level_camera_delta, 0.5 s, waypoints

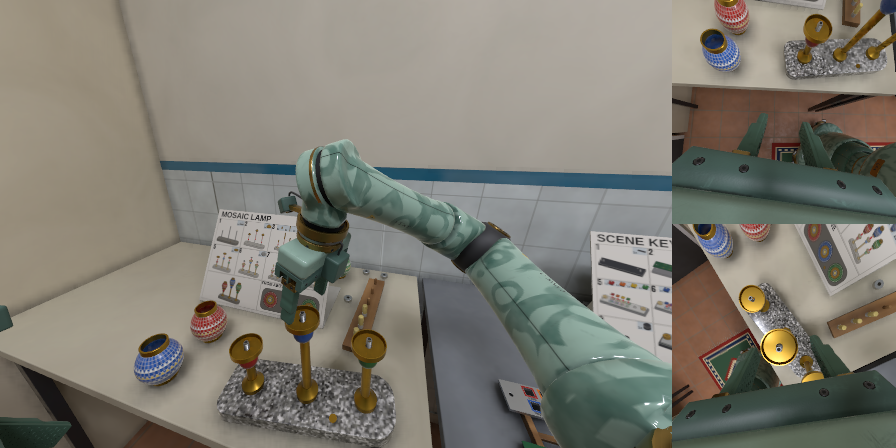R -49 241 301, -22 96 15, 54 0 84, 70. L -288 301 139, 23 86 45, 89 0 -45, 45. Base. Head -36 20. Camera 481, 0 34 94, 100 0 0

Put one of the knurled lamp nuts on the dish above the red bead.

R561517588505526506479 L500500500 B500500500 E500500
